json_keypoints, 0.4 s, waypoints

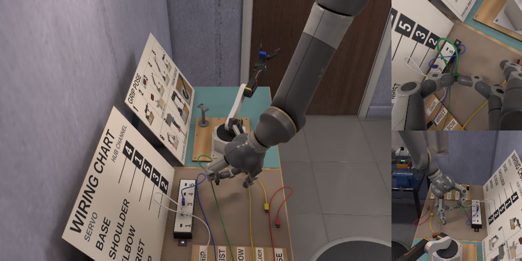R 586 196 99, 54 10 -84, -53 -73 -43, 4, tips 0 -16 159, 30 97 175, 0 11 161, -30 97 175. Camera 321 830 888, 34 -66 -66, -91 -42 -5
{"arm": {"points": [521.3, 183.9, 198.9, 592.2, 205.2, 103.7, 579.6, 187.7, 93.4], "thumb": [0.0, -16.2, 159.0], "index": [30.3, 97.0, 175.2], "middle": [0.0, 11.0, 160.7], "ring": [-30.3, 97.0, 175.2]}}

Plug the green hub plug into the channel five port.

{"arm": {"points": [525.0, 183.6, 193.9, 607.9, 206.1, 109.5, 601.9, 188.8, 101.4], "thumb": [0.0, 0.8, 148.0], "index": [30.3, 95.5, 175.5], "middle": [0.0, -14.0, 142.7], "ring": [-30.3, 95.5, 175.5]}}
